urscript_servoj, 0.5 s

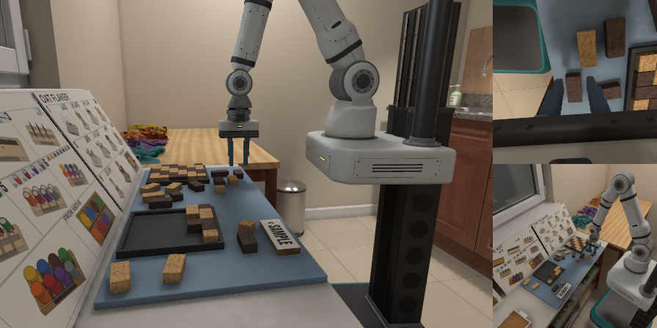R joints -5 26 140 1 14 -93, 396 28 67, 0 1 -100, 99 11 0, 31. Torso joints 488. Camera 431 945 278, -6 -97 -23, -100 6 1
servoj([-0.0794, 0.4602, 2.4387, 0.0224, 0.2407, -1.6234])
rq_move(182)
set_torso([0.488])

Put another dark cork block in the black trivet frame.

servoj([-0.0458, 0.5004, 2.4443, 0.0153, 0.1958, -1.6462])
